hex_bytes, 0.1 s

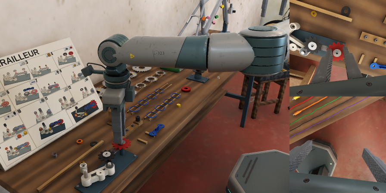R 752 314 1656, 0 100 0, 93 0 37, 128. L -74 472 659, 0 100 0, 15 0 99, 27. Base. Camera 1323, 0 46 89, 100 0 0

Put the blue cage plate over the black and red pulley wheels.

80080080080080080000077D8CC7E17FF7FD874C97800800800
